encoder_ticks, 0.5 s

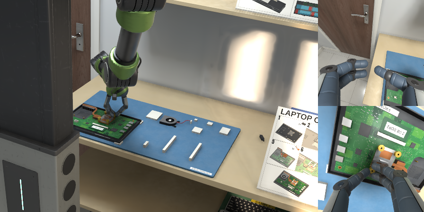R joints -41 25 54 -35 -89 -71, 500 69 898, -2 5 -100, -43 90 6, 1, tips 0 -10 145, 12 10 146, -12 7 145. L joints 42 -13 129 57 -96 58, 461 371 1147, 71 15 -68, 18 -98 -2, 12, tips 0 15 129, 12 -14 130, -12 -14 131. Torso joints 814. Base. Camera -996 -737 1854, 82 33 -47, 41 -91 7
1582,2331,2657,1648,1030,1244,1,0,-10,145,12,10,146,-12,7,145,2526,1905,3519,2693,952,2705,12,0,15,129,12,-14,130,-12,-14,131,814,0,0,2048

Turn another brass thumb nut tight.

1640,2467,2425,1998,834,1964,0,0,-4,143,12,7,145,-12,5,145,2527,1905,3519,2693,951,2705,13,0,15,129,12,-14,130,-12,-14,130,814,0,0,2048
